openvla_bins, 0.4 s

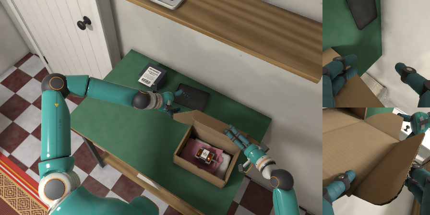R 285 100 991, -40 -56 73, -67 -37 -65, 73, tips 0 -45 146, 12 45 146, -12 45 147. L 97 -18 1139, 74 5 67, 44 -79 -43, 64, tips 0 41 145, 12 -40 147, -12 -40 147. Base. Camera 2007, 0 -51 -86

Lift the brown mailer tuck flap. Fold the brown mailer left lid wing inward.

126 144 156 136 149 130 152 128 127 128 128 128 128 128 128 128 128 152 115 110 118 95 131 128 128 128 128 128 128 128 128 128 128 128 128
